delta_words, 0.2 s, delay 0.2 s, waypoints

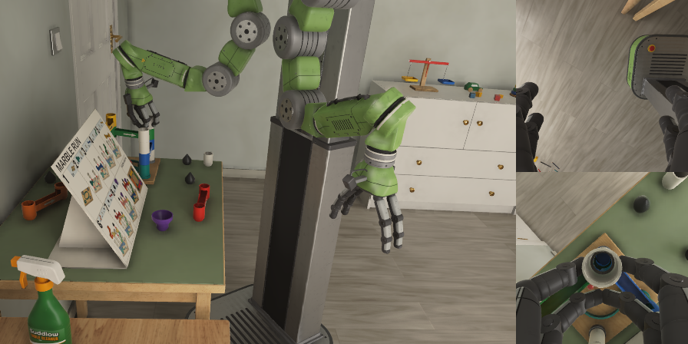R -345 528 1499, 15 96 23, 82 1 -57, 26, tips 18 -20 146, 18 22 146, -18 5 140, -18 -5 140. L 269 476 823, 0 100 0, -58 0 81, 126, tips 18 74 147, 18 -74 147, -18 -74 147, -18 74 147. Base. Camera 688, 4 41 91, 100 -9 0

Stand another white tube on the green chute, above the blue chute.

R right 3 down 9 near 2 tipaway 0 close 14t500526489i500464483m500479488r500521488 L left 1 tipaway 0 B501500500
